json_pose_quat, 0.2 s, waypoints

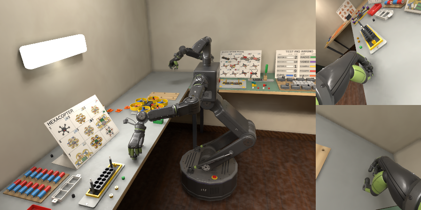R 398 -392 1010, 1 0 -100, 94 -34 1, 11, tips 17 29 106, 18 65 108, 6 44 74, -10 40 66, -21 39 59. L 299 797 835, 0 6 -100, -2 -100 -6, 6, tips 15 -36 124, 24 -55 125, 6 -59 125, -10 -40 63, -21 -39 56. Base. Camera -224 1730 1590, 33 -86 -39, -94 -33 -8
{"right": {"position": [0.398, -0.392, 1.010], "rotation": [0.002, 0.819, 0.574, 0.005], "gripper": 0.011, "thumb": [0.017, 0.029, 0.106], "index": [0.018, 0.065, 0.108], "middle": [0.006, 0.044, 0.074], "ring": [-0.010, 0.040, 0.066], "little": [-0.021, 0.039, 0.059]}, "left": {"position": [0.299, 0.797, 0.835], "rotation": [0.032, -0.999, 0.011, 0.001], "gripper": 0.006, "thumb": [0.015, -0.036, 0.124], "index": [0.024, -0.055, 0.125], "middle": [0.006, -0.059, 0.125], "ring": [-0.010, -0.040, 0.063], "little": [-0.021, -0.039, 0.056]}, "base": [0.000, 0.000, 0.000]}

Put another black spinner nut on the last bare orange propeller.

{"right": {"gripper": 0.010, "index": [0.017, 0.065, 0.108], "middle": [0.006, 0.044, 0.073]}, "left": {"gripper": 0.000, "thumb": [0.016, -0.042, 0.122], "index": [0.023, -0.052, 0.124], "middle": [0.006, -0.055, 0.123], "ring": [-0.010, -0.040, 0.060], "little": [-0.021, -0.040, 0.055]}}
